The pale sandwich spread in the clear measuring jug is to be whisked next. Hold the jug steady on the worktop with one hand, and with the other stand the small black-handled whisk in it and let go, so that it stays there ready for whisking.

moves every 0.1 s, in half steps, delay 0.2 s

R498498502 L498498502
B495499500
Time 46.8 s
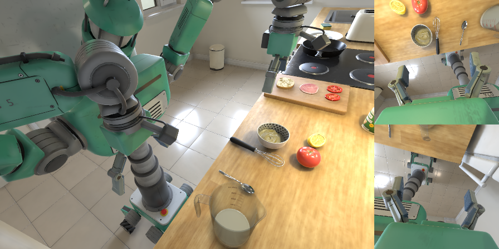C541 R470581310500600500445500417116e394525274 L554570369500600500445500417116e518515446

B484496500
B469493500
R490494505 B456489500
B447487500
B444487501
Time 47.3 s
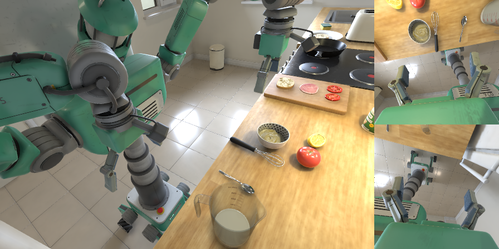C541 R460581315499600500445500417116e382525278 L545570374499600500445500417116e507515450

B447488501
L502498500 B456490500
B469493500
B485497500
hold
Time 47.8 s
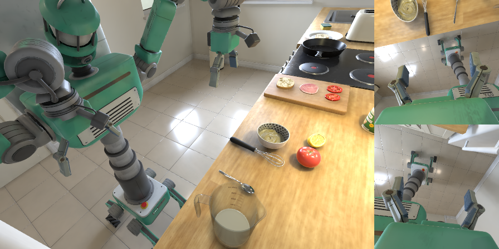C541 R435580323500600500445500417116e359525287 L519569382500600500445500417116e483515459

hold
hold
hold
hold
hold
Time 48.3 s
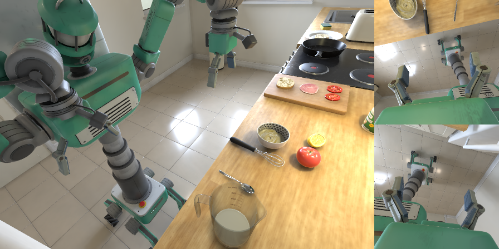C541 R436581324500600500445500417116e359525287 L520570383500600500445500417116e483515460

hold
hold
hold
R518508499496496494460 L502516504496502496460
R543520493493494485460 L510540507493504491460
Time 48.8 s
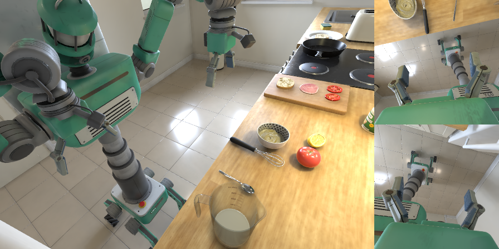C541 R435581323500600500445500417116e358525287 L519569382500600500445500417116e482515459

R571534487490490477460 L517564509491504487460
R589542485486486473460e544510497 L523580510487506485500
R599546483484484469473e552514496 L523592510485508483460
R602548481484484467500e552514496 L525598512485508481482
R604548482485484465500e552514498 L523598512483508481500
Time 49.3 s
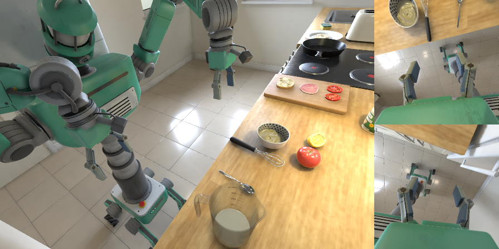C541 R454590319520598492454502411076e367527287 L524587384511599491441499419076e484516465

R604550482485484465500e554518500 L523600512483508481500
R598546483484484467500e554520502 L525600512483508481500
R587540484486486469500e552520502 L525596510486508479500
R567530487488490475500e540516501 L521586508485506481500
R545520491491492481500e530514500 L516576507487506483500
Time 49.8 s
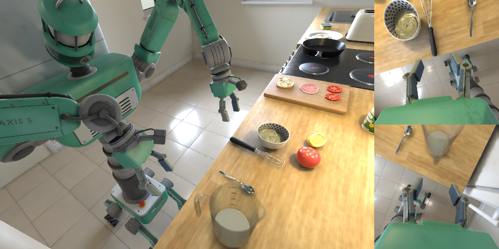C541 R477602315545588485466501406060e379530287 L530612386525594478435499424061e487518467

R520508495e516508499 L512558505491504487500
R504500498 L508538503493504491500
R498496500 L502518502
hold
hold
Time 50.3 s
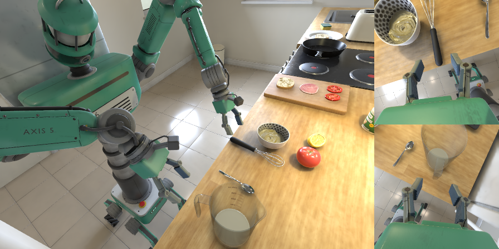C541 R486606313554582483470500405060e385532288 L534628387534588468432500427061e484517454

hold
hold
hold
R498496502 L498496502
R496494502 L496494502
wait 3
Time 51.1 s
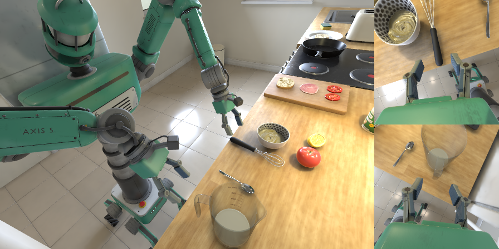C541 R486606313555582483470500405060e384532288 L534628387534588468432500427061e484517453

hold
R510516497 L502518498
R525536492 L506538494
R537554487 L509556491500500498500
R539558487 L509560491
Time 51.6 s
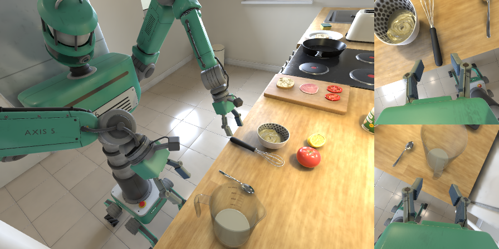C541 R488609312555582483470500405060e387533288 L534632387534588468432500427061e484519448

R533548490e542536495 L502550496
R523534494e533530494 L498536500
R510516499 L498518504
hold
R498498502
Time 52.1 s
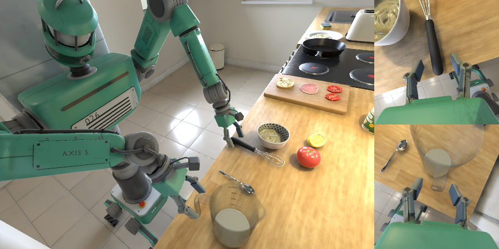C541 R496621310554582483470500405060e396540288 L536644385535588468432500427061e479524428

R498496502500500500460 L498496502500500500460
R498498502500500500460 L498498500500500500460
R498498502500500500460 L498498502500500500460
hold
R498496502500500498460 L498496502500500500460
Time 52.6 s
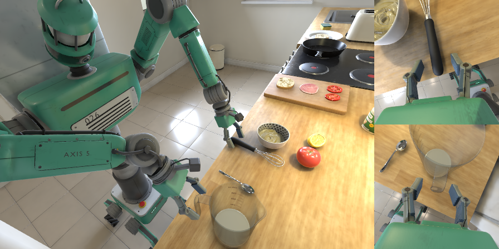C541 R496621310554582483470500405051e396540288 L536644385535588468432500427052e479524428

R500496502500500498473 L498498502500500500473
hold
L498498502
hold
hold
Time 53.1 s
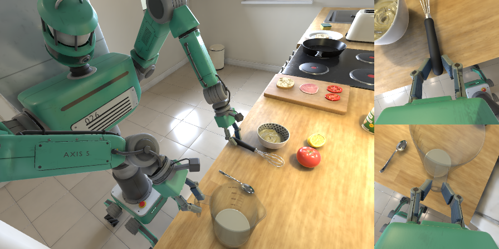C541 R496621310555582483470500405023e396540287 L536644385535588468432500427023e479524429

R498498502 L494480500497498508500
L492458495497496514500
R500498504 L493428491494494522500
L491408489494492530500
L491392487493492536500
L489386485493492540500
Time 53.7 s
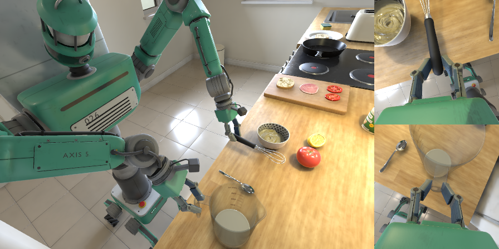C541 R496621309555582483470500405023e396540287 L534634383526591467435491424023e492524451

L489382481491492539500
L491382481491490539500
L493386481493490540500e517524511
L495388480493490540500e516522495
L498394478493490540500e515518481
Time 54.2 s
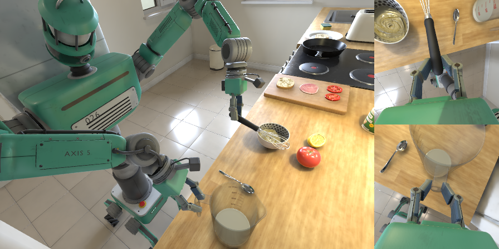C541 R496621310555582483470500405023e396540287 L533605380497593462450466421023e502531476

L498400476493490538500
L496410474493492538500
L494422469491490539500
L492434467491490539500
L493444465493490538500
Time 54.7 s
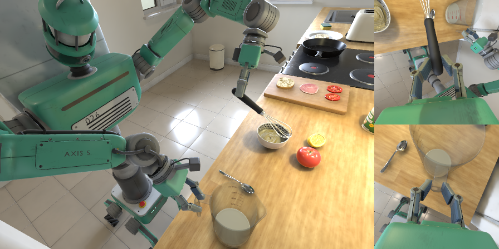C541 R496621310555582483470500405023e396540287 L533579374469584455472447420023e505535473

L491454461493490538500
L491462459493490538500
R498498500500500500500 L489472459493490540500
L489480457493490540500
L489486457491490537500
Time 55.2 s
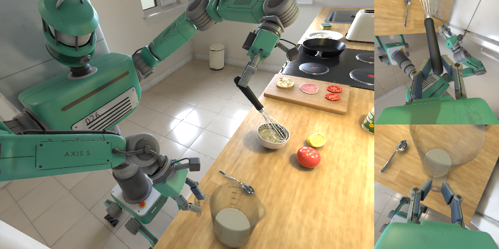C541 R496621310555582483470500405023e396540287 L532567365447566447500437422023e509540462

L491488459491490537500
L493490461493488540500
L493490461493490540500
L493494461493490538500
L493496461491490537500
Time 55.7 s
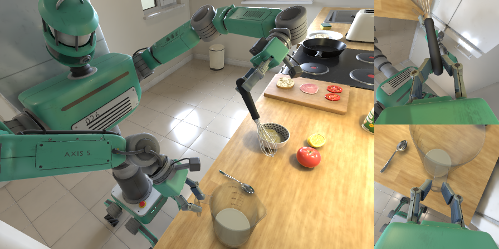C541 R496621310555582483470500405023e396540288 L530564354433540438529437428023e513549455

L495500464491490537500
L495502466493490540500
L495506466493488540500
L495508466493488538500
L495512466493490538500
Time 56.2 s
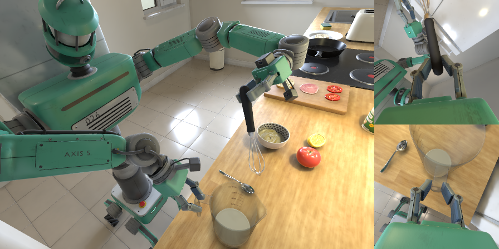C541 R496621310555582483470500405023e396540288 L529564344429512430556448435023e516558451

L492512467491490537500e515554491
L490516469493490538500
L492516473494490534500
L494512477494492528500
L495508484497494520500
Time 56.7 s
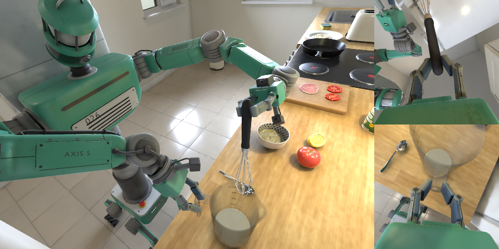C541 R496621310555582483470500405023e396540288 L528568335437484424576467444023e520569450

L495504492499498512500
hold
hold
hold
hold
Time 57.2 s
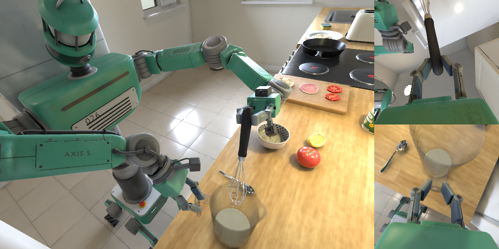C541 R496621310555582483470500405023e396540288 L528571332442475422581476447023e521575450

L494514494502500498500
L491534485506500496500
L488558475510500495500
L486570469514498495500
L483580463516498495500
L485582465516500495500
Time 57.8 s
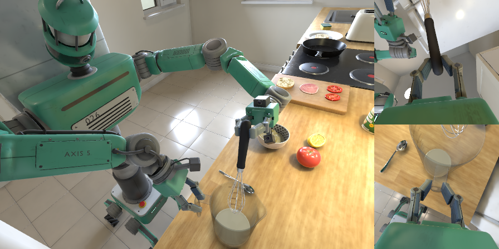C541 R496621310555582483470500405023e396540288 L527580328441481421581477446023e521577447

L486570469514500495500
L488556475512500495500
L491540483
L493532489504500498500
L495526492504500498500
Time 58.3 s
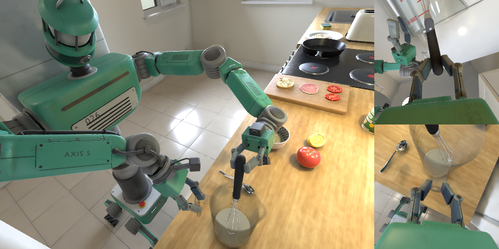C541 R496621310555582483470500405023e396540288 L524599320441493420580481443023e519582438

L492522493
L494512498
hold
hold
L498496502
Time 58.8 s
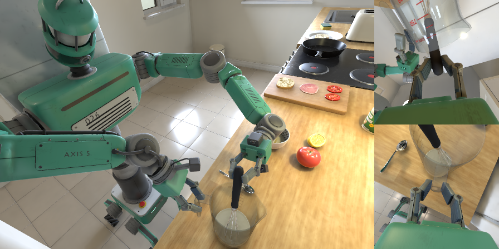C541 R496621310555582483470500405023e396540288 L523605318441495419580481443023e518585435

hold
L498496502500500500532
hold
hold
hold
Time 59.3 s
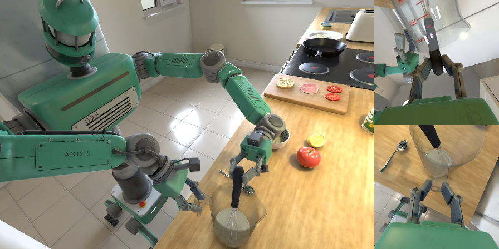C541 R496621310555582483470500405023e396540288 L523605318441495419580482443023e518585435

hold
hold
L501496508
L511494519
L523490536
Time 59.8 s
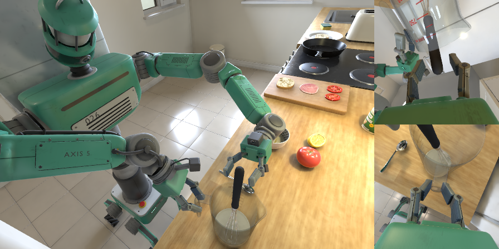C541 R496621310555582483470500405023e396540288 L523605318441495419580482443055e518585435

L534488551
R498498500500500500532 L542486561
L545484568
L543484565
L538486557
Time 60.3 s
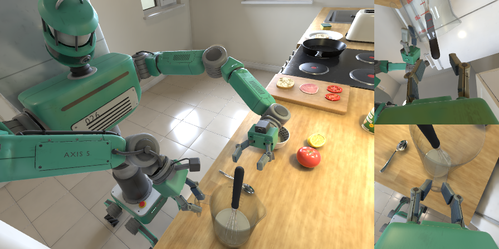C541 R496621310555582483471500404024e396540287 L533602331441495419580481443055e521583445

L531488546
L522488534
R492488503 L510492521
R483470507
R471448508
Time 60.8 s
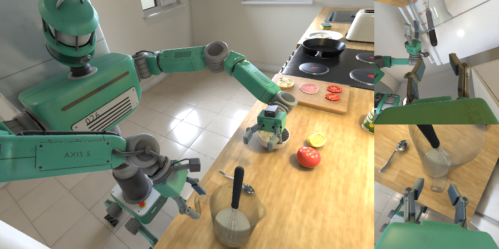C541 R496621310555582483470500405055e396540287 L541600341441495419580481443055e522581451

R459428511
R455420513e452472498
R457420515e454476499
R463432511e462482499
R471448508
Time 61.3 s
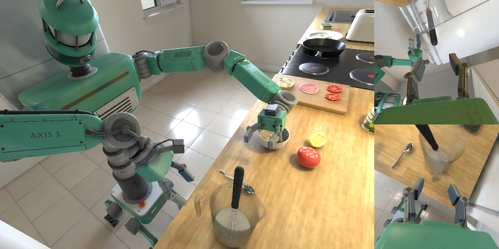C541 R487604313555582483470500404055e384532288 L541600342441495419580481443055e522581452

R482470505
hold
hold
hold
R498496502
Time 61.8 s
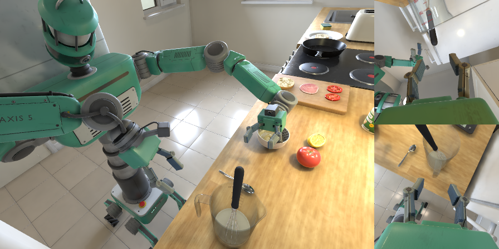C541 R483597314555582483470500405055e379529288 L541600342441495419580482443055e522581451

hold
hold
hold
hold
hold
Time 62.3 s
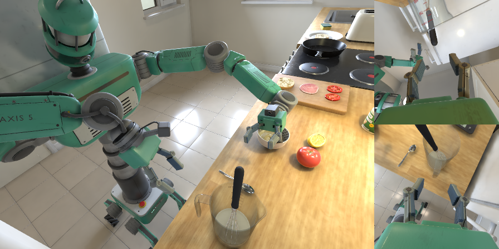C541 R483597314555582483470500405055e379529288 L541600342441495419580482443055e522581451

L496496502
hold
hold
hold
hold
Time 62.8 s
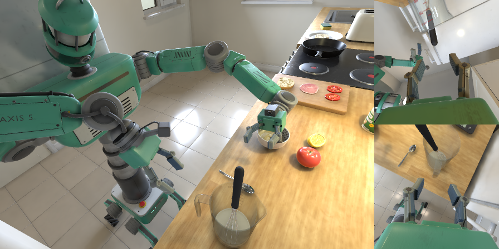C541 R483597314555582483470500405055e379529288 L541600342441495419580482443055e522581452

hold
hold
hold
hold
hold
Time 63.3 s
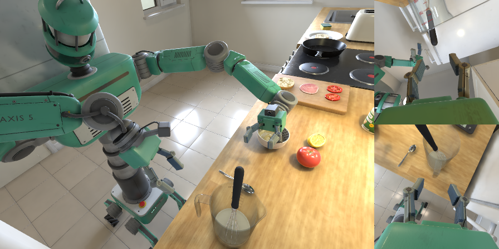C541 R483597314555582483470500405055e379529288 L541600342441495419580482443055e522581452

hold
hold
hold
hold
hold
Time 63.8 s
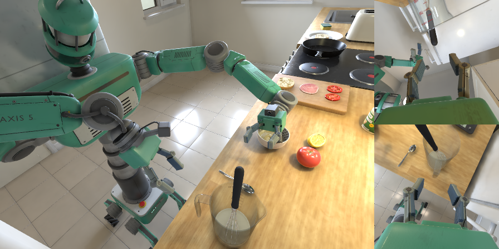C541 R483597314555582483470500405055e379529288 L541600342441495419580482443055e522581452

done
